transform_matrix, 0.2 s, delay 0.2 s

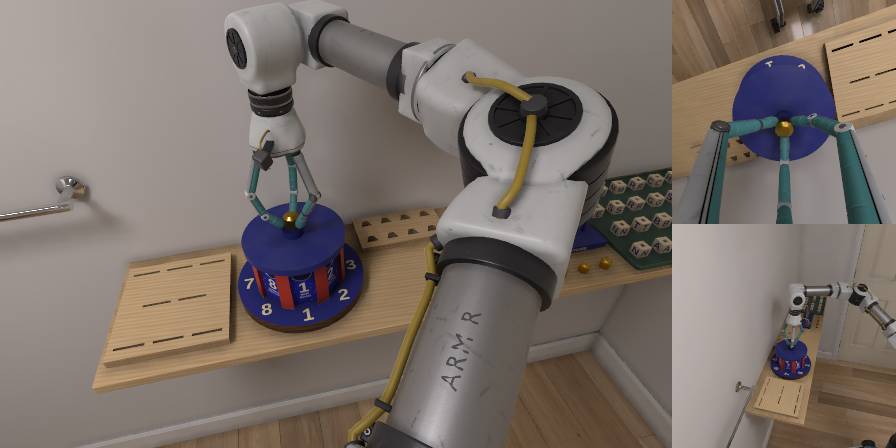R 649 -306 164, 3 0 -100, 79 61 3, 22, tips 0 -17 199, 15 9 199, -15 10 199. Base. Camera 101 -262 592, 75 -17 -64, -27 -96 -7
matrix: -0.612 0.790 0.034 0.649 0.791 0.612 0.005 -0.306 -0.017 0.030 -0.999 0.164; gripper: 0.022; thumb: 0.000 -0.017 0.199; index: 0.015 0.009 0.199; middle: -0.015 0.010 0.199
base: 0.000 0.000 0.000

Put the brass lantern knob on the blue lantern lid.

matrix: -0.887 0.462 0.029 0.649 0.462 0.887 0.004 -0.307 -0.024 0.017 -1.000 0.163; gripper: 0.027; thumb: 0.000 -0.019 0.199; index: 0.017 0.010 0.199; middle: -0.017 0.012 0.200
